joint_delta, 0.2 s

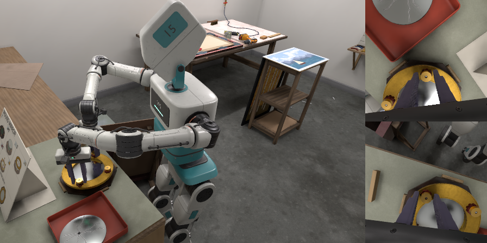R joints 102 37 -109 109 -85 75 -133, 425 -145 82, 0 0 -100, -39 92 0, 37. L joints 101 5 -113 69 109 -74 133, 522 16 81, 0 1 -100, 96 -26 0, 37. Torso joints 381. Base. Camera 533 903 969, -41 -72 -56, -89 45 7

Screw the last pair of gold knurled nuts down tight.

R492503510500496507335463 L503499495499506503663463 B500500500
